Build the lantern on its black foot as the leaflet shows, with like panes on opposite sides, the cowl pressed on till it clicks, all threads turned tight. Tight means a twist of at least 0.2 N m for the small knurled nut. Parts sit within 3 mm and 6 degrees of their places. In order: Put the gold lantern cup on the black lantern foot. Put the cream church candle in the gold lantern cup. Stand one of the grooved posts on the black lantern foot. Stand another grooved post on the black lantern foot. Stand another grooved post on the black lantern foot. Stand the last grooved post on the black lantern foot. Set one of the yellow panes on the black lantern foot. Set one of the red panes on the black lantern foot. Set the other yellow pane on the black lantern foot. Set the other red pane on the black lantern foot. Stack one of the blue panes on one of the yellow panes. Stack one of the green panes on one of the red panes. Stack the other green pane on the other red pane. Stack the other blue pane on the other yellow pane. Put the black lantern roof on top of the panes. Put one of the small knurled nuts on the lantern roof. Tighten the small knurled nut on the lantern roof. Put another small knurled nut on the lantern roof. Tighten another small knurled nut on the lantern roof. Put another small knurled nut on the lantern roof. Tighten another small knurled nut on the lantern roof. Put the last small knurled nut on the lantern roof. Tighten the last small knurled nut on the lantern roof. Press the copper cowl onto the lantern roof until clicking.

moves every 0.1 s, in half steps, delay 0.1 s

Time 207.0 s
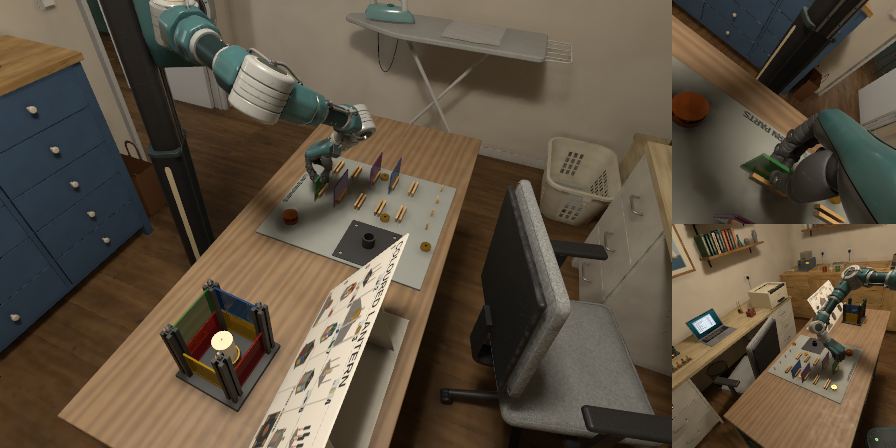C544 R494671475501600500409501541002t515537625i524554626m507553626r491540567l479539560e469578423

Rt501509497i498496498m499496497r499500498l500500499
Rt502517493i497492496m499492495r500500497l500500497
Rt503524491i498492496m499491495
Ri499493496r500500497
Rt503524490i498492496m499491496r500500497l501501498
Ri498491496l501501498
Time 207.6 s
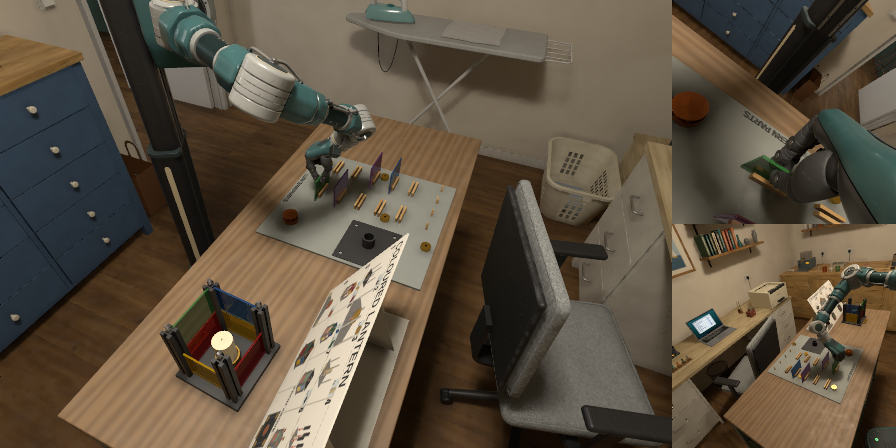C544 R494671475501600500409501541000t515537625i523550626m506551625r490540564l479539557e470577423

Rt502523491i498492496r500500497l501501498
Ri498491496r500497500l500500498
Ri499494498
hold
Rr500498502
Ri498493497
Rr500498502
hold
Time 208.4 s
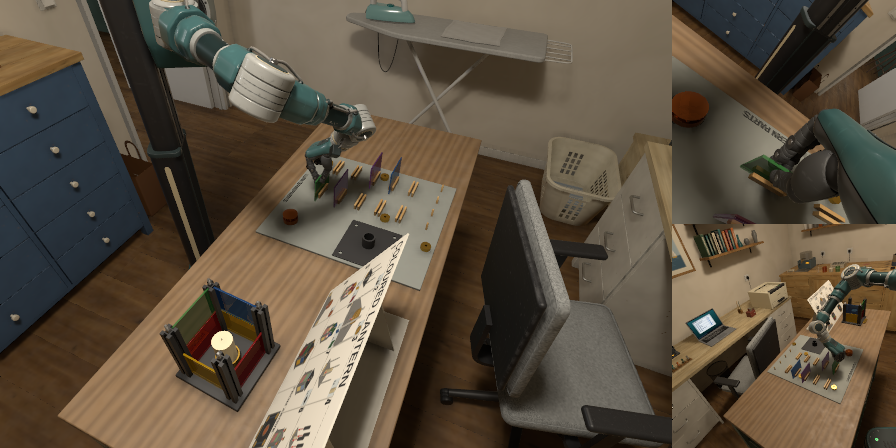C544 R494671475501600500409501541000t515537625i524551626m506551625r491536563l479540554e470577423

hold
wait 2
R497486501
R497470501
R498448499498502499500
R496432494498506499500
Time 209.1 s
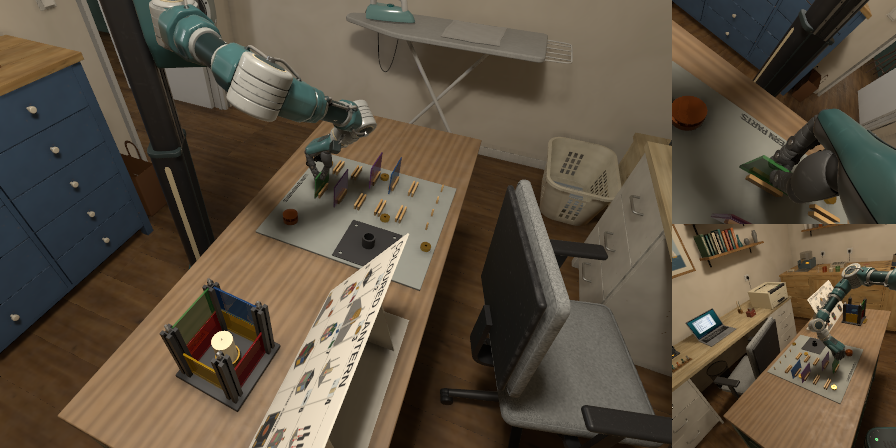C544 R494667475501600500409501541000t515537625i524550626m506551625r491535564l479540554e469576422

R493422481500514500500e458470467
R489422464500526500500e439474455
R485438439500542500500e414486448
R481456424500554500500e398498444
R481468415500558500500
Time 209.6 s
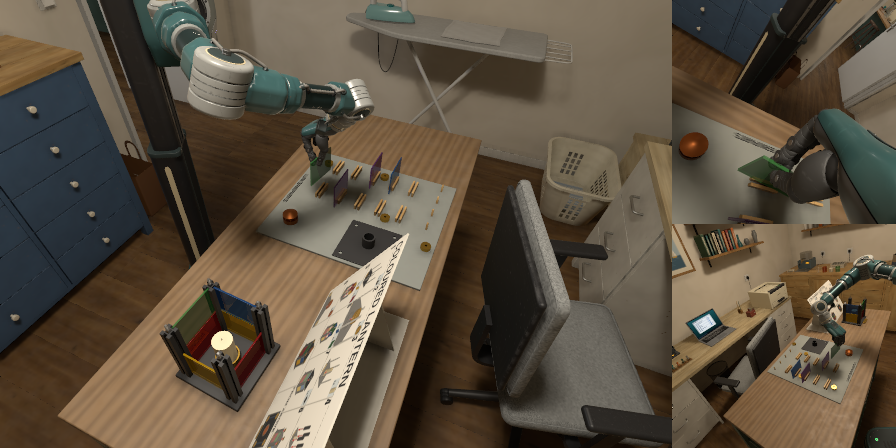C544 R492649465501600500422501563000t515537625i524550626m506551625r491535564l479540554e454570412

R481474415498560499500
R481476415498562499500
R481476415500562500500
R480474413500560500500e396520490
R480476413498560499500
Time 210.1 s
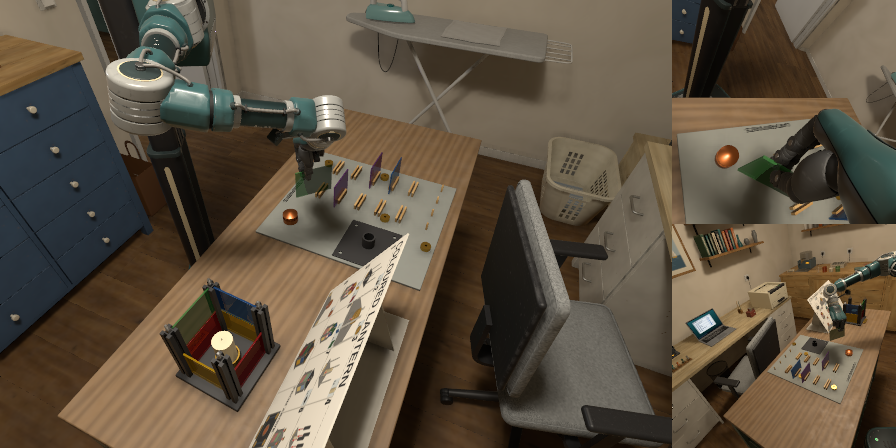C544 R487642441501600500468501595000t515537625i524550626m506551625r491535564l479540554e425572402

R479476414499560497500
R479476414501562498500
R482476414500562500500
R482474414498560499500e439514511
R482474414498560499500e440516513
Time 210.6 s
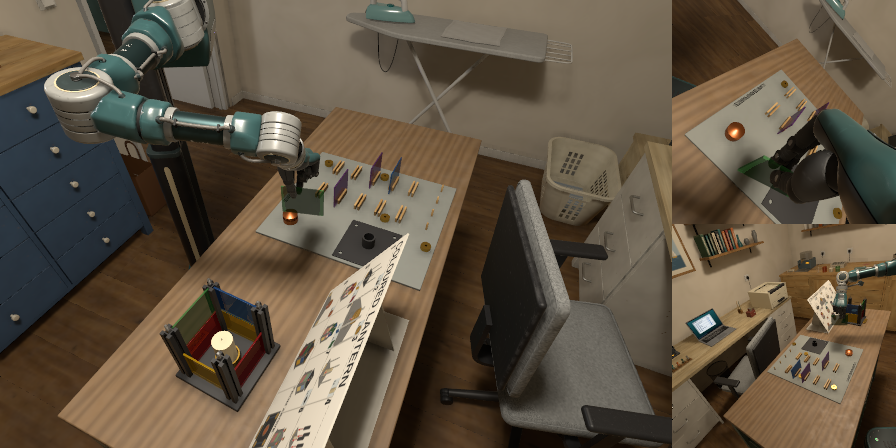C544 R482635417502600499524500597000t515537625i524550626m506551625r491535564l479540554e401577403

R481476415501560498500
R482476414501562498500
R482476414499562497500
R483474414498560499500
R483474416498560499500
